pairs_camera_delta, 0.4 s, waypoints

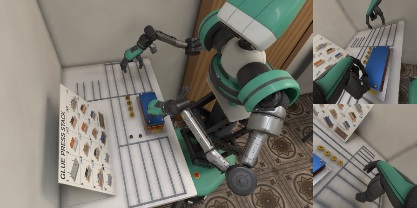R -130 -197 1202, -5 62 78, -94 23 -25, 73, tips 15 3 124, 24 91 126, 7 91 125, -10 40 66, -22 39 59. L 4 48 1035, -3 52 86, 86 45 -25, 3, tips 18 -34 106, 20 -59 108, 6 -45 62, -10 -43 56, -22 -41 51. Base. Camera 948, 6 -62 -78

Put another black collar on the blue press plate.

R: position x=+0 y=+0 z=+0 grip=+1 thumb thumb_x=+0 thumb_y=+0 thumb_z=+0 index index_x=+0 index_y=+1 index_z=+0 middle middle_x=+0 middle_y=+1 middle_z=+0 ring ring_x=+0 ring_y=+0 ring_z=-1 little little_x=+0 little_y=+0 little_z=+0 | L: position x=+25 y=+17 z=+13 rotation rx=-0.1 ry=+0.3 rz=+0.0 grip=-3 thumb thumb_x=+0 thumb_y=-4 thumb_z=-2 index index_x=+1 index_y=+7 index_z=-3 middle middle_x=+0 middle_y=+1 middle_z=+1 ring ring_x=+0 ring_y=+1 ring_z=+0 little little_x=+1 little_y=+1 little_z=+1 | base forward=+0 left=+0 turn_left=+0.0
